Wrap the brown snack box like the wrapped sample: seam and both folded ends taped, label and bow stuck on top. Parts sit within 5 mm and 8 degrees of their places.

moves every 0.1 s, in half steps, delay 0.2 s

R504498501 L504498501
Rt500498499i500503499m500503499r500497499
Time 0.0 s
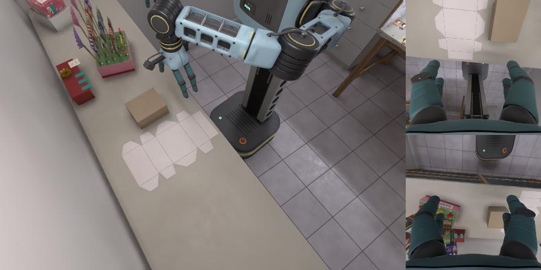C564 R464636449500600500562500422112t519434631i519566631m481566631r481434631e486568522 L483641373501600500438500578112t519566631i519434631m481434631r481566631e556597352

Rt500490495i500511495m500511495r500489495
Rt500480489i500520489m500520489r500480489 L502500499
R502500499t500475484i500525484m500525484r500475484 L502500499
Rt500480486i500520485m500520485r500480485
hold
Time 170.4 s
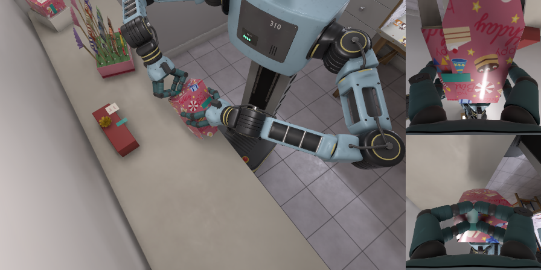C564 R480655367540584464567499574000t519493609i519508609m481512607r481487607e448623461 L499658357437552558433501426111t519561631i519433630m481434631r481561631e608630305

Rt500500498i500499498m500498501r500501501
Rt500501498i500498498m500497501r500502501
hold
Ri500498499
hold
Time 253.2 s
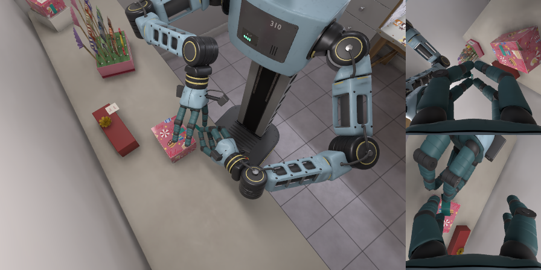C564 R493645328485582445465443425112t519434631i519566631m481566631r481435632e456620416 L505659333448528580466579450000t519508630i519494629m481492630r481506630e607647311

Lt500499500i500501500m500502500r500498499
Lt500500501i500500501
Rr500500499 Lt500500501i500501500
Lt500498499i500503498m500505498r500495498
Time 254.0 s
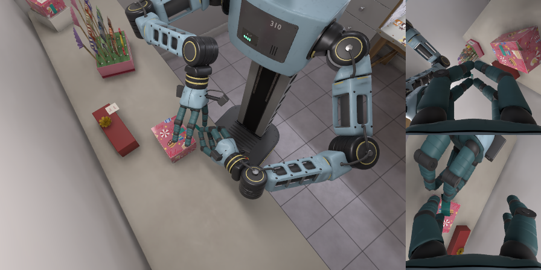C564 R493645328485582445465443425112t519434631i519566631m481566631r481434631e456620416 L505659333448528580466579450000t519508630i519495629m481493630r481506630e607647311

Lt500499500
hold
hold
hold
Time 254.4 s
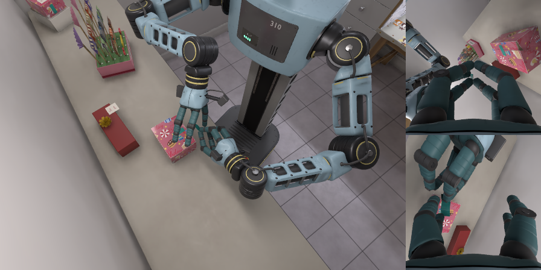C564 R493645328485582445465443425112t519434631i519566631m481566631r481434631e456620416 L505659333448528580466579450000t519508630i519494630m481493630r481506630e607647311

hold
Rr500499501
hold
hold
hold
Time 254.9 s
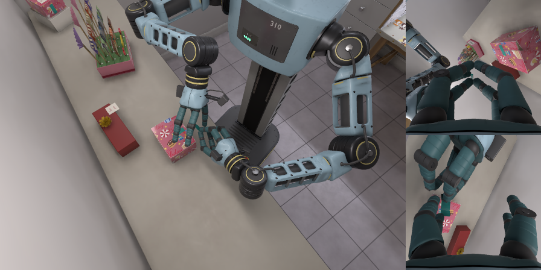C564 R493645328485582445465443425112t519434631i519566631m481566631r481433631e456620416 L505659333448528580466579450000t519508630i519494630m481493630r481506630e607647311

R498498508r500501500
R495498511
R492498512
R492498514r500499499
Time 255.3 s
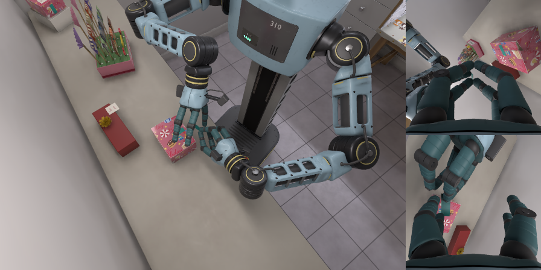C564 R493645328485582445465443425112t519434631i519566631m481566631r481434632e456620417 L505659333448528580466579450000t519508630i519494630m481493630r481506630e607647311

R492498514r500497498
R491498516
R490496518r500495497 Lr500497499
R492494519r500497499
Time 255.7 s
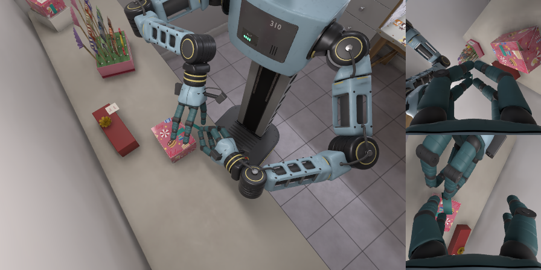C564 R492645330485582444465443426112t519434631i519566631m481566631r481438633e455620418 L505659333448528581466579450000t519508630i519494630m481492631r481506630e607647311

R492492519 L501500502
R492492519r500500501
R495494515
R497496510
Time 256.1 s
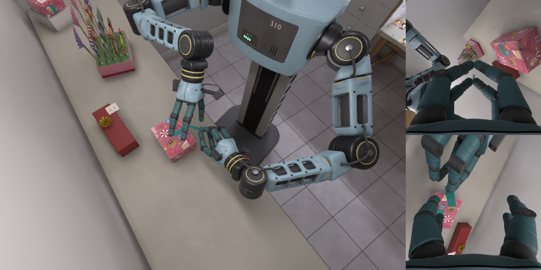C564 R491644333485582445465443425112t519434631i519566631m481566631r481433631e454620421 L505659333448528580466579450000t519508630i519494630m481492630r481506630e607647311

hold
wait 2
Rt500498499i500502499m500502499r500499499
Rt500491496i500509496m500509496r500491496
Rt500481489i500519489m500519489r500481489
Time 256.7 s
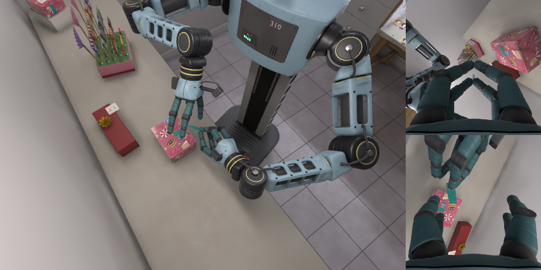C564 R490643334485582445465443425112t519434631i519566631m481566631r481434631e453620422 L505659333448528580466579450000t519508630i519494630m481492630r481506630e607647311

Rt500476484i500525484m500525484r500475484
Rt500480485i500521485m500521485r500479485
Rr500487489
hold
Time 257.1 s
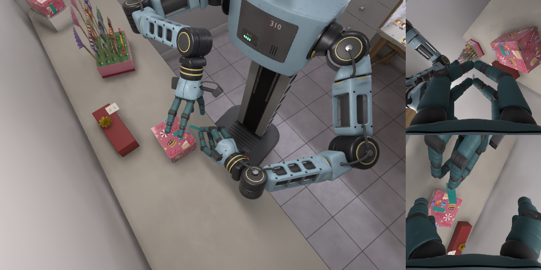C564 R490643334485582445465443425112t519413619i519585620m481585620r481415621e453620422 L505659333448528580466579450000t519508630i519494630m481492630r481506630e607647311

hold
hold
R496506505503502497500t500513509i500487509m500487509r500512508 L506494495486502512500
R493516508506506493500r500513509 L510492486474504526500
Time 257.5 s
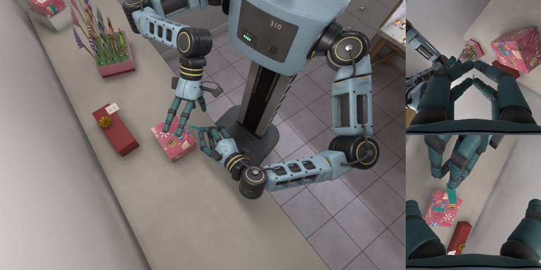C564 R490643334485582445465443425112t519407614i519593614m481593614r481407614e453620422 L505659333448528580466579450000t519508630i519494630m481492630r481506630e607647311

R488524511509508492500t500513508i500487508m500487508r500513508 L516488482462506537500
R488526511509510490500t500509505i500490506m500490506r500510506 L517486478457508539500
R486528512511510491500t500504502i500492504m500492504r500509505 L518482476452510542500
R483528514512512489500t500503502i500496502m500496502r500504502 L518480476447510545500
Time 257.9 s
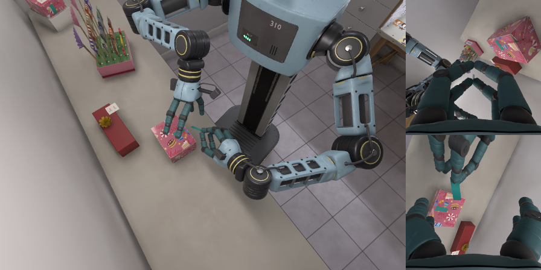C564 R489646335486584448461447425112t519420623i519581622m481581622r481419622e453621423 L507658330445532577454566440000t519508630i519494630m481492630r481506630e609647311

R481532515514514489500t500511505i500482507m500482507r500517507 L518478474442514547500
R480534517514514489500t500501500i500500501m500500501r500501500 L521474473438516548500
R480536519516516490500t500508503i500487505m500487505r500513505 L521472473433518549500
R478538518516516488500t500495498i500507497m500507497r500493497 L521468471429520550500
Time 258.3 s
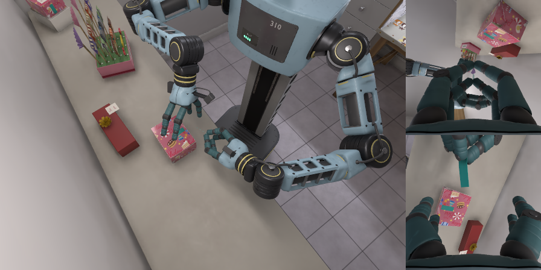C564 R486651337488588455453455424112t519428627i519570628m481570628r481430628e453622424 L509655326441540570437532429000t519508630i519494630m481492630r481506630e614645310

R475540520516518488500 L519466470422524550500
R475542520518518489500 L520464468419528549500
R473542521518518489500 L520460468415532548500
R473544521518518489500 L519460470413534545500
